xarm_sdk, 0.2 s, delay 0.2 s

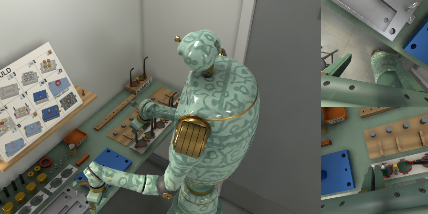R 367 -163 947, 40 -14 -91, -34 -94 0, 4. L 387 263 910, 0 0 -100, 0 -100 0, 110. Base. Camera -93 1138 2321, 18 -73 -66, -97 -26 1
right.set_servo_cartesian([366.6, -163.5, 947.3, 180.0, -24.8, -19.8])
right.set_gripper_position(33)
left.set_servo_cartesian([386.6, 263.4, 910.1, 180.0, 0.1, 0.0])
left.set_gripper_position(850)
base.move(0.0, 0.0, 0.0)

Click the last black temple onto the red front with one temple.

right.set_servo_cartesian([366.5, -162.8, 934.3, 180.1, -24.8, -19.7])
right.set_gripper_position(2)
left.set_servo_cartesian([386.7, 263.3, 910.1, 180.0, 0.1, 0.0])
